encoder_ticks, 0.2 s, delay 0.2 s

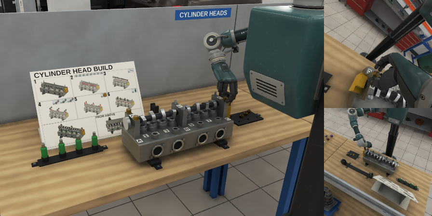R joints 88 38 -109 88 -62 93 50, 446 -149 173, 1 1 -100, -100 6 -1, 31, tips 25 24 125, 24 69 125, 6 70 125, -10 41 65, -22 40 58. Torso joints 844. Base. Camera -424 636 640, 79 -45 -42, -48 -88 3
3053,2475,810,3051,1345,3106,2613,31,25,24,125,24,69,125,6,70,125,-10,41,65,-22,40,58,844,0,0,2048

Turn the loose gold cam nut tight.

3085,2382,752,3154,1117,3207,2238,30,11,24,124,24,69,125,6,70,125,-10,40,66,-21,39,59,849,0,0,2050
